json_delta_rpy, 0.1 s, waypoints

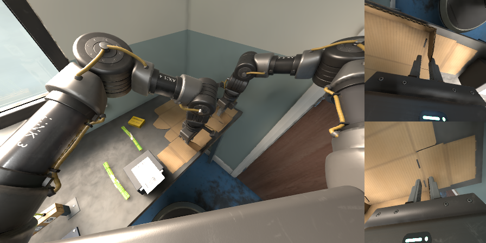R 577 -302 60, 12 8 -99, 52 -85 -1, 20. L 428 -92 59, 10 8 -99, -63 78 0, 20. Base. Head -9 49. Camera 125 -14 554, 64 -10 -76, -15 -99 0

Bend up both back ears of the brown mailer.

{"right": {"position": {"x": 101.6, "y": -4.0, "z": -30.3}, "rotation": {"roll": -3.8, "pitch": 5.8, "yaw": 5.5}, "grip": 0.00}, "left": {"position": {"x": 30.4, "y": 98.4, "z": -29.8}, "rotation": {"roll": -4.0, "pitch": 5.1, "yaw": -5.9}, "grip": 0.00}, "head": {"pan": -0.8, "tilt": 0.0}}
